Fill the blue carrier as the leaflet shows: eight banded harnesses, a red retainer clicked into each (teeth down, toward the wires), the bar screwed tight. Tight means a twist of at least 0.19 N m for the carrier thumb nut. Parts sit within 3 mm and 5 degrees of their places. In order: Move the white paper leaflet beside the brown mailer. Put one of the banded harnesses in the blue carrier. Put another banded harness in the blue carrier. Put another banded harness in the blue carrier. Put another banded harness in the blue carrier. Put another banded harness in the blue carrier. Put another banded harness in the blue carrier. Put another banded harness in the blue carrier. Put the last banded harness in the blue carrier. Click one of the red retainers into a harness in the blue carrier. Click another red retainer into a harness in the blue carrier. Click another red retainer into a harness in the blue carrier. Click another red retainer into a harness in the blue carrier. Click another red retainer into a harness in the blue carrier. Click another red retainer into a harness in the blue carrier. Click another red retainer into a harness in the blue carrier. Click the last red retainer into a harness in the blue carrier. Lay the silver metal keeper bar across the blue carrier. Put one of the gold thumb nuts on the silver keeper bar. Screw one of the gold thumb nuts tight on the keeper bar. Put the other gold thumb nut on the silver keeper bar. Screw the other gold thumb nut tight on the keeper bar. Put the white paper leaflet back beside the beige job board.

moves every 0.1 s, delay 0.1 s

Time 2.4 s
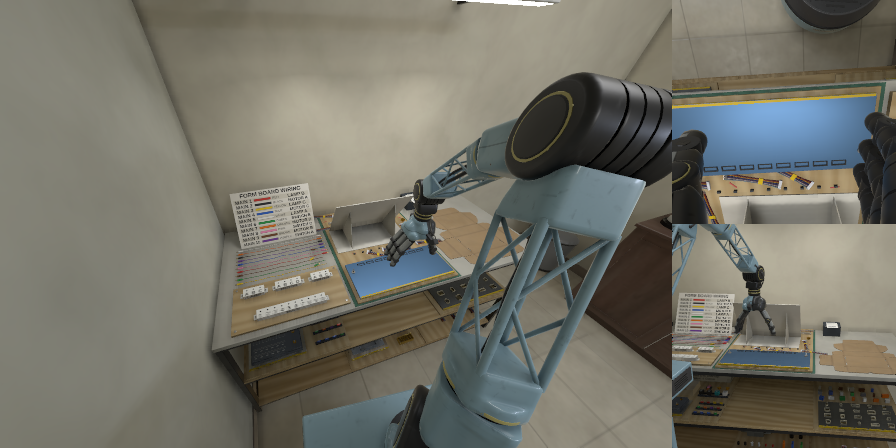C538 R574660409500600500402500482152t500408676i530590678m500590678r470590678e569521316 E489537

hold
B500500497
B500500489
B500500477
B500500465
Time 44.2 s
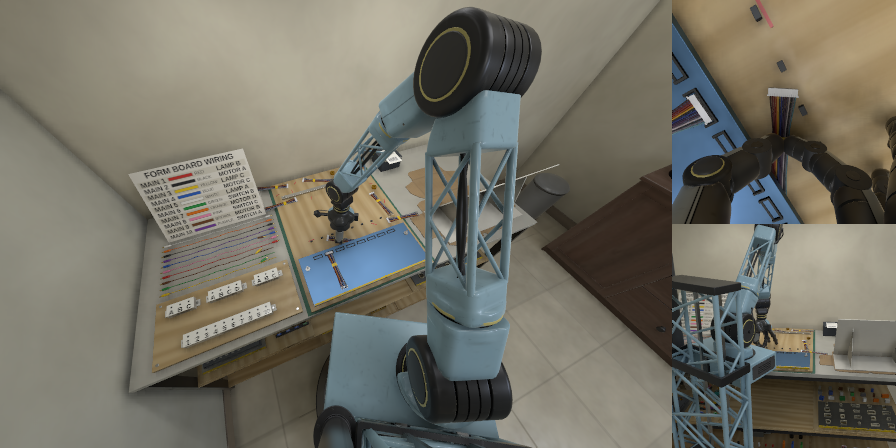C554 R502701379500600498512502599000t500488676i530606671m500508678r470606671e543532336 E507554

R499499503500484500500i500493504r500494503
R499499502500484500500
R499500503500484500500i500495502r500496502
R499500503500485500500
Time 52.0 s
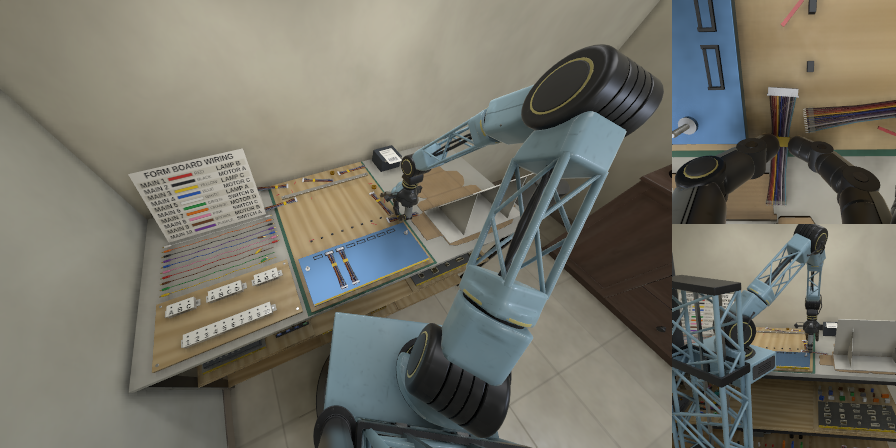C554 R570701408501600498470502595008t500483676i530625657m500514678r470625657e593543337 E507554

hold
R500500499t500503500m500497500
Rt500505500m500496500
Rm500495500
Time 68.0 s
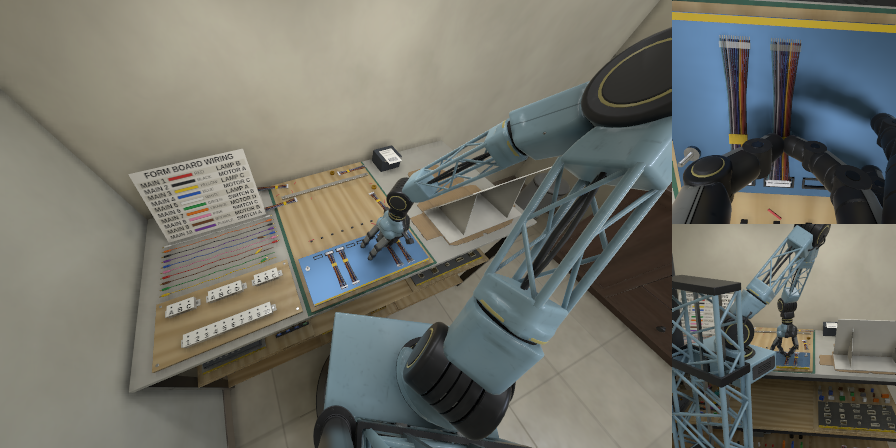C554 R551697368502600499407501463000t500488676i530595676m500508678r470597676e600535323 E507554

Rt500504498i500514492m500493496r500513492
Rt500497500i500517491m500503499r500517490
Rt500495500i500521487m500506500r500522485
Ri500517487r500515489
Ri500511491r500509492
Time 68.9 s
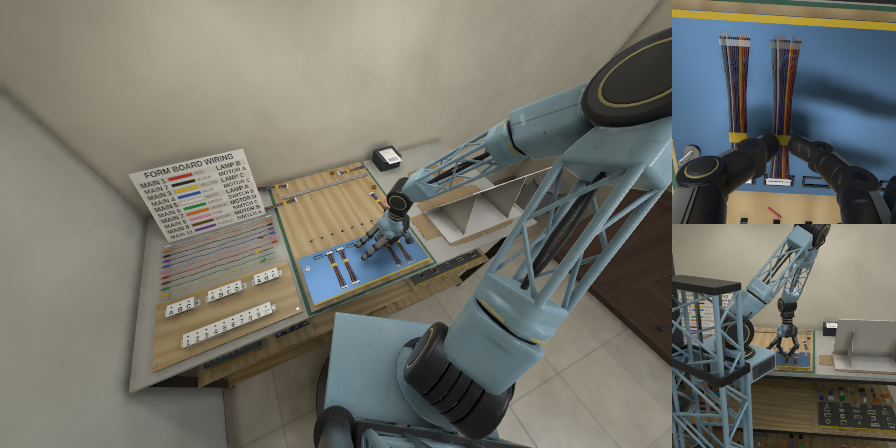C554 R551697369502600499407501463007t500484676i530625657m500514678r470621661e600535323 E507554

R500495501500506500500
R499493504500518500500r500503497
R496492511500528500500
R493494520500534500500r500503497e488499506
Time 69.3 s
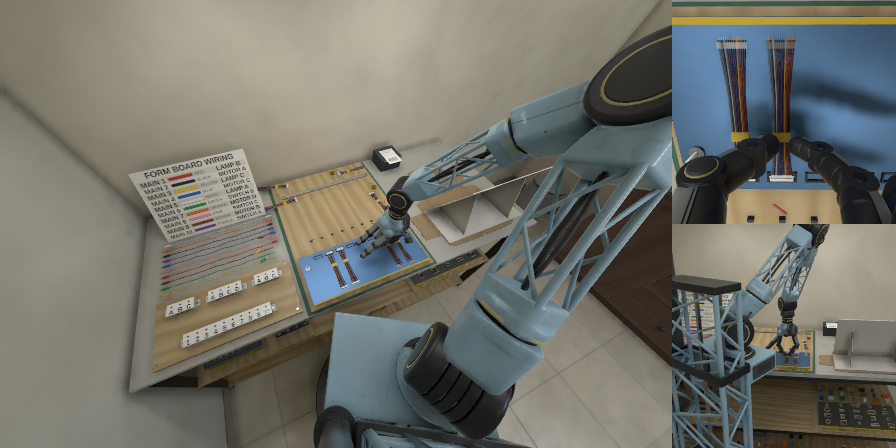C554 R551696369502600499404501473008t500483676i530625657m500514678r470619662e599533322 E507554

R491497530500536501500r500503497e488504513
R489499537500538501500r500503497e485507519
R487499542500539500500r500503497e480508521
R486499543500540500500
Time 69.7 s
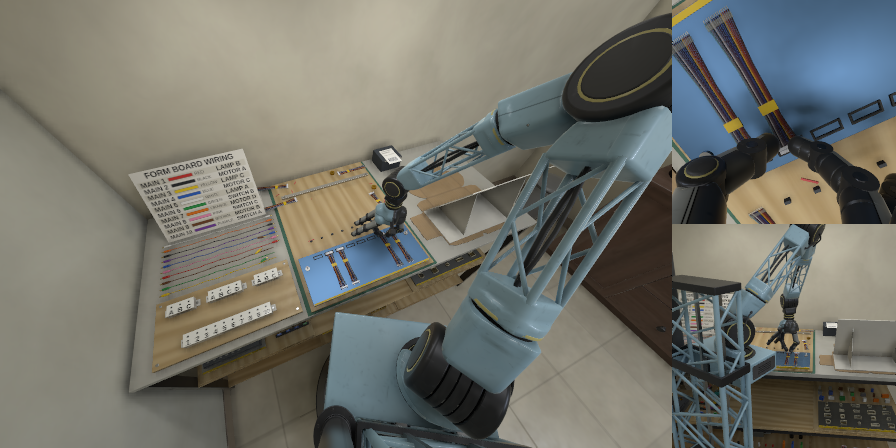C554 R547694380500600498402501522008t500483676i530625657m500514678r470617664e593534326 E507554

R487500543500541500500r500505496
R487499543501543500500r500506495
R487500543501544500500r500506495
R486499543501545500500r500505496e475510520
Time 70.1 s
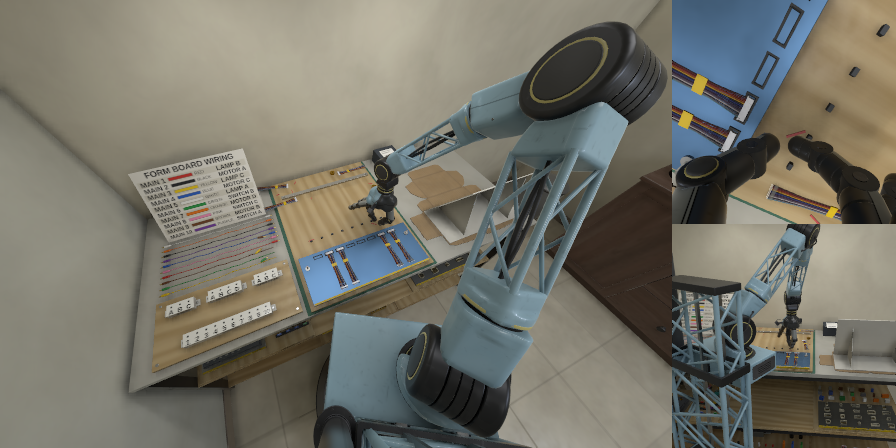C554 R542694398500600498431501572008t500483676i530625657m500514678r470618663e584537335 E507554

R487500543500546500500r500505496
R487499544500546500500r500505496
R486500543500547500500
R486499543501547499500
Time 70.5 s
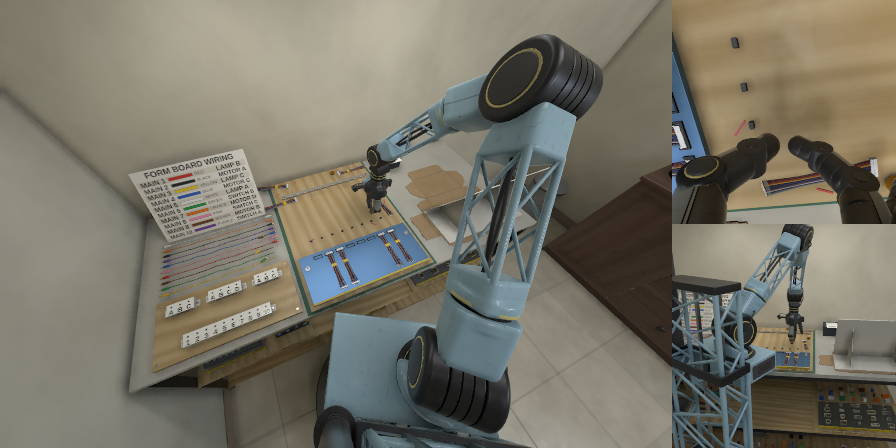C554 R537694415499600498488502599008t500483676i530625657m500514678r470623659e574542343 E507554

R487500543501547499500e470515518
R487500543501547500500
R488500543500548500500
R487500543500547500500
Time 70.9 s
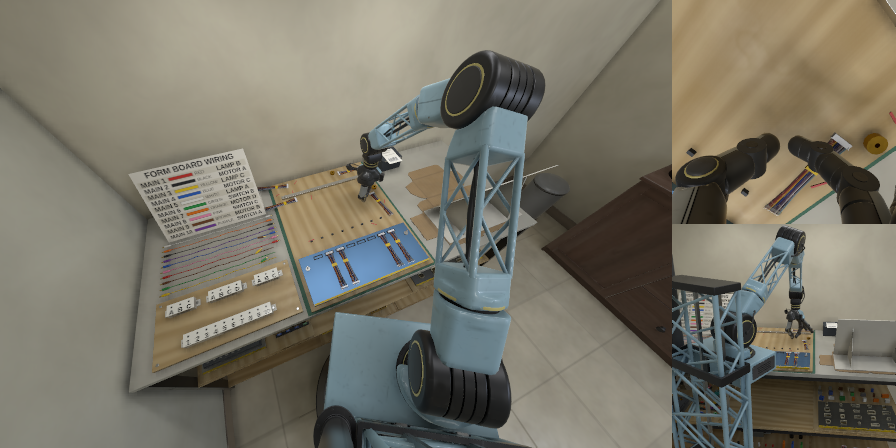C554 R532694433498600498552502585008t500483676i530625657m500514678r470625657e562548351 E507554

R485500543501547500500
R487500543501546499500
R487499543500546499500e472527517
R487500544500545500500
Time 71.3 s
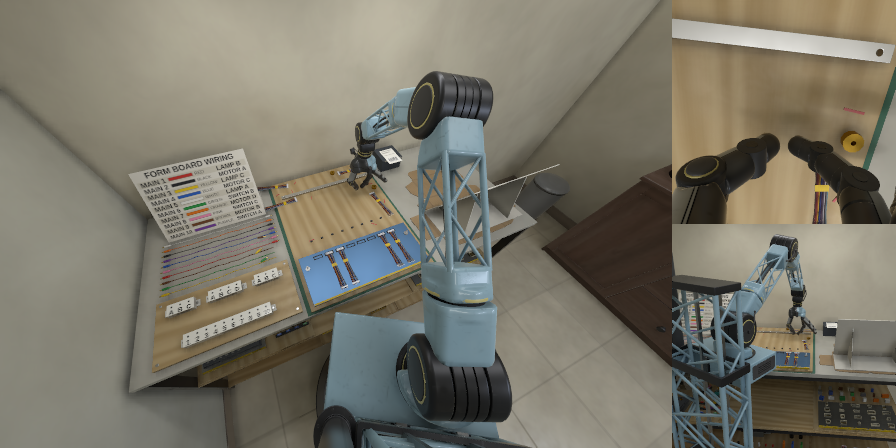C554 R527694450498600499594502535008t500483676i530625657m500514678r470625657e549557358 E507554

R488501544501544500500
R487500543501542500500
R486500542501541500500
R487500542501540500500
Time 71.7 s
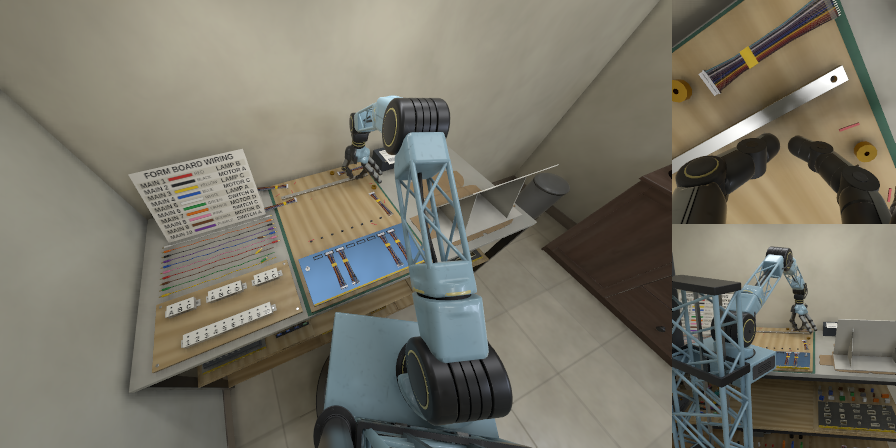C554 R521694468498600500596502474008t500483676i530625657m500514678r470625657e539572366 E507554

R489501539501538500500
R490502534500537500500
R493504525500535500500
R497506516501533500500
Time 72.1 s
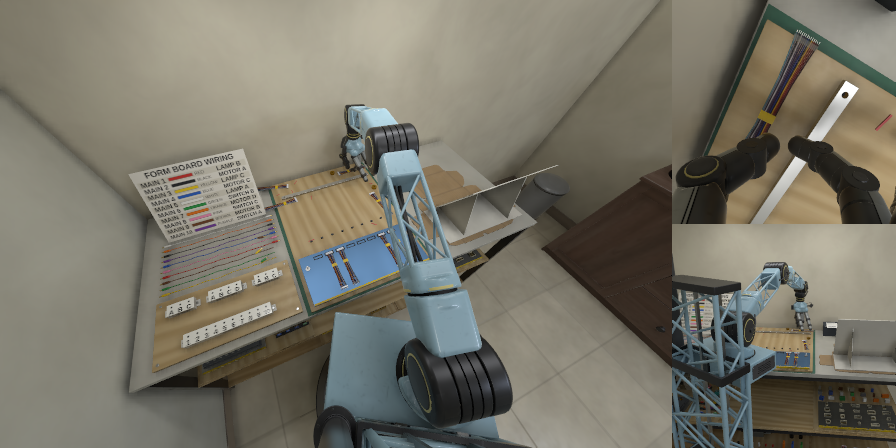C554 R517694483499600501569501427008t500483676i530625657m500514678r470625657e532591372 E507554

R499505508501525500500
R500503503501513500500
hold
hold
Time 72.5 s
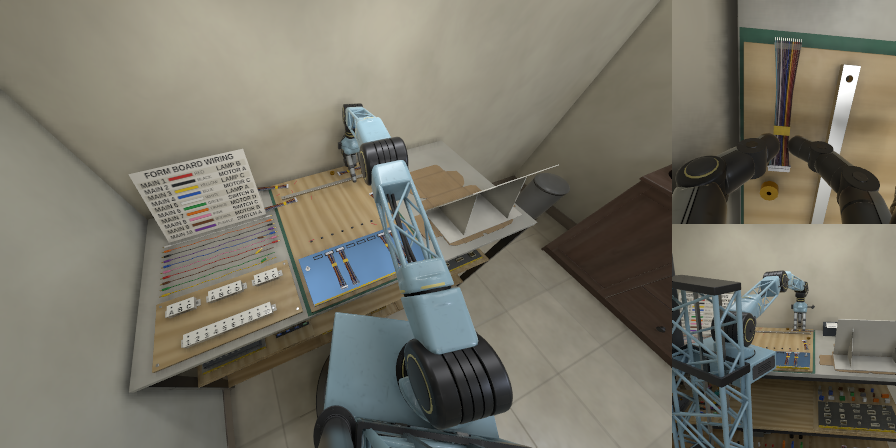C554 R515696488499600501539502408008t500483676i530625657m500514678r470625657e529600374 E507554

hold
hold
R502505500
R503510500500501500500
